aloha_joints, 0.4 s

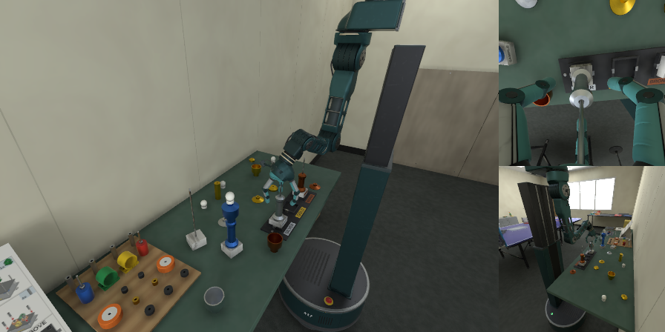R joints -80 4 110 -18 -79 -154, 181 365 149, 0 0 -100, -62 -79 0, 91, tips 0 -54 152, 47 27 152, -47 27 152. Torso joints 804. Base. Camera -99 1095 697, 44 -76 -47, -86 -50 1
[-1.388, 0.076, 1.927, -0.310, -1.370, -2.695, 0.62, 0.000, -0.054, 0.152, 0.047, 0.027, 0.152, -0.047, 0.027, 0.152, 0.804, 0.000, 0.000, 0.000]

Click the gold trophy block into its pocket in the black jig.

[-1.388, 0.144, 2.076, -0.303, -1.576, -2.760, 0.62, 0.000, -0.055, 0.152, 0.047, 0.028, 0.152, -0.047, 0.027, 0.152, 0.804, 0.000, 0.000, 0.000]
